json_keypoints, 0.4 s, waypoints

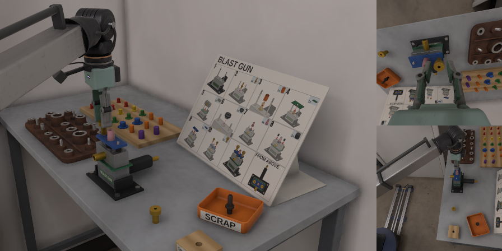R 867 541 164, 0 0 -100, 12 99 0, 35. Camera 447 -315 522, 58 72 -37, 78 -63 1
{"arm": {"points": [866.4, 540.8, 284.2, 863.8, 513.8, 164.1, 870.2, 568.3, 164.3]}}

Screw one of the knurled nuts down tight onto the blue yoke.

{"arm": {"points": [866.6, 540.5, 284.7, 866.0, 530.8, 164.6, 868.3, 550.7, 164.7]}}
